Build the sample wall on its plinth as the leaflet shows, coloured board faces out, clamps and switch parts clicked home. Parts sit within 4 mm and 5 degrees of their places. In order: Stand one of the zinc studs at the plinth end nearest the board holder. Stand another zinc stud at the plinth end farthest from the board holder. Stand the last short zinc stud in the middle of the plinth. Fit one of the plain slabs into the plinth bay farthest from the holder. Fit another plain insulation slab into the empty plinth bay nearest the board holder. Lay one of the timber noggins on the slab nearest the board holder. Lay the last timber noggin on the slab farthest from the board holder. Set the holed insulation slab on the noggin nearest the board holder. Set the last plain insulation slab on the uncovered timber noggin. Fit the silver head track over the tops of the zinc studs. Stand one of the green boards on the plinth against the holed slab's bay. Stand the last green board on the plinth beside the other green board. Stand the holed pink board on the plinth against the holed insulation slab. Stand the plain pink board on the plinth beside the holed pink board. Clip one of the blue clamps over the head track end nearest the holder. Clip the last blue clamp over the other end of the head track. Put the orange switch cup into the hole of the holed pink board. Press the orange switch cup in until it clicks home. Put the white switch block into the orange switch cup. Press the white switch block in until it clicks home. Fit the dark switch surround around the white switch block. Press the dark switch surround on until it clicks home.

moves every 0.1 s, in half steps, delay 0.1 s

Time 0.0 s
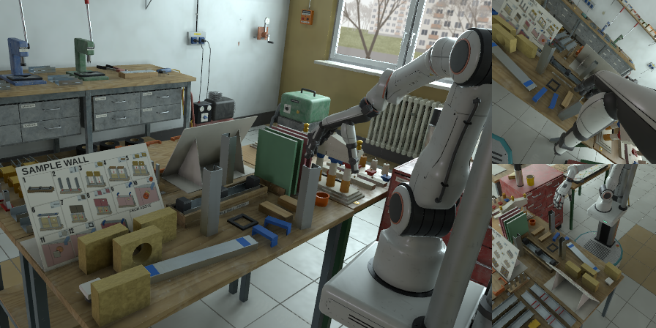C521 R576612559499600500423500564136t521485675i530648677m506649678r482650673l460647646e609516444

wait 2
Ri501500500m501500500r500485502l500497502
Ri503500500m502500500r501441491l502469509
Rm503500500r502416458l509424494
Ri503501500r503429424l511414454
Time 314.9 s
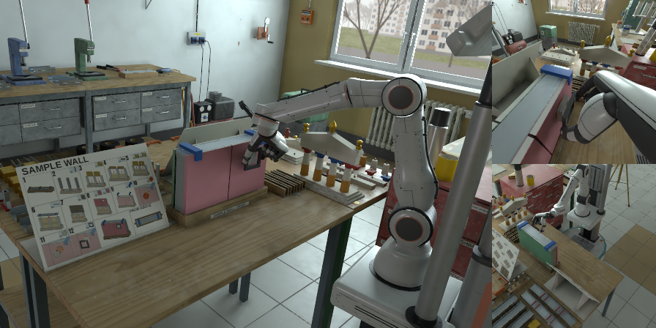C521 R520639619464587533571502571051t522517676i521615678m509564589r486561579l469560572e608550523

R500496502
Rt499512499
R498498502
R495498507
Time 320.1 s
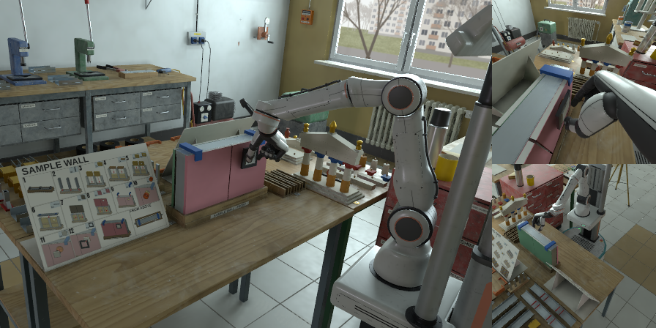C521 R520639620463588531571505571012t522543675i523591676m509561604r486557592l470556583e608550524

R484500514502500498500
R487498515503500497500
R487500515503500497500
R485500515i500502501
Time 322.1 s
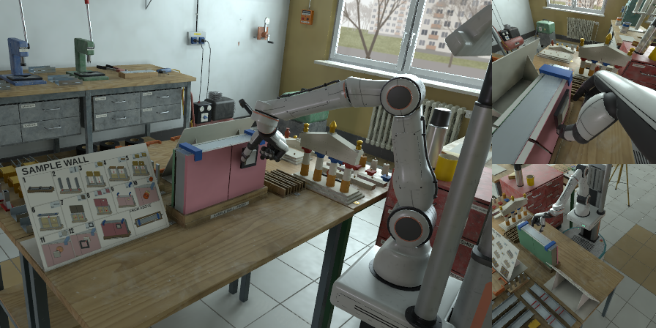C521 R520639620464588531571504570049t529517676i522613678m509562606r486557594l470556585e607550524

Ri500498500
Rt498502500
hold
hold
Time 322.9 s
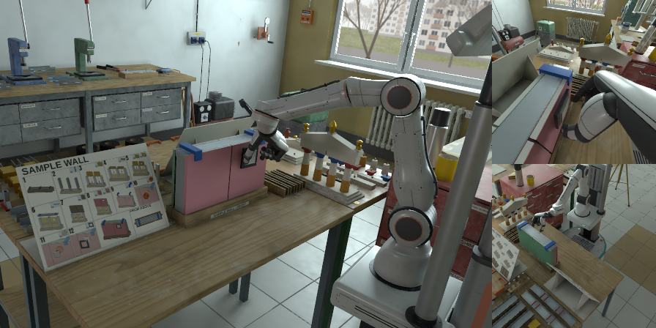C521 R520639619464588531571504570043t521522677i521611678m509562606r486557594l470556585e607550524

R544488458
R548496455
R542506458
R532512467
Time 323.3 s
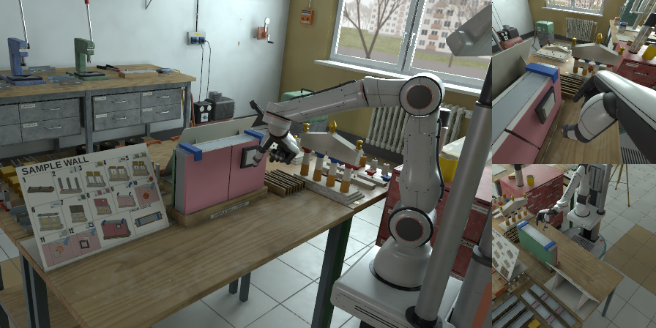C521 R530638610464588532571504570043t521522677i521611678m509562606r486557594l470556585e617548518

R519510482
hold
hold
hold
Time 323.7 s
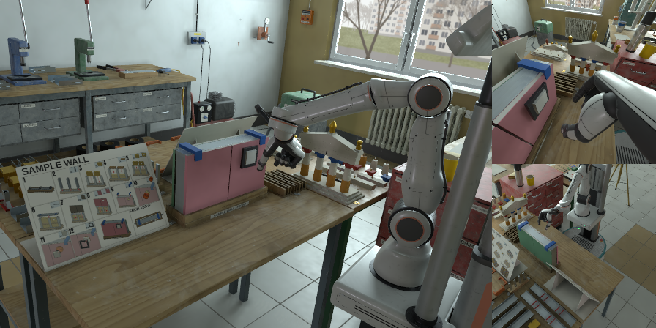C521 R533639607464588531571504570043t521522677i521611678m509562606r486557594l470556585e621547515

hold
hold
hold
hold
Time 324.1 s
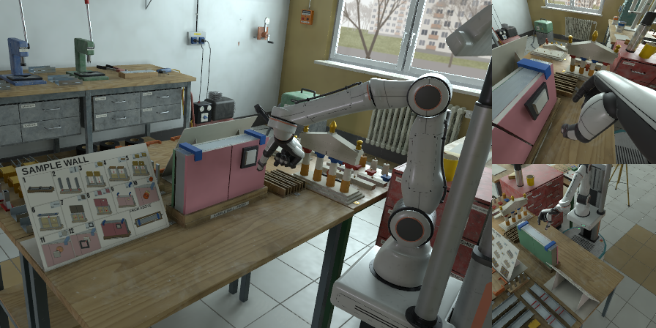C521 R533639607464588531571504570043t521522677i521611678m509562606r486557594l470556585e621547516

hold
hold
hold
hold
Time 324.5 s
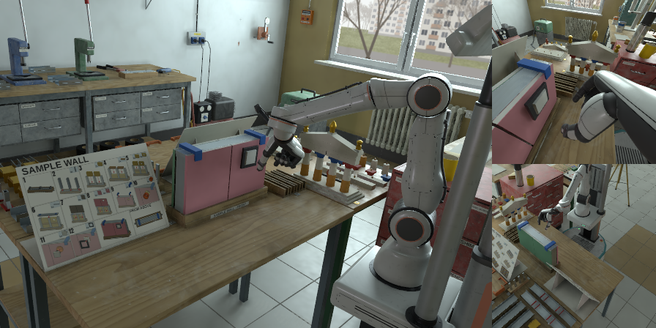C521 R533639607464588531571504570043t521522677i521611678m509562606r486557594l470556585e621547516

done
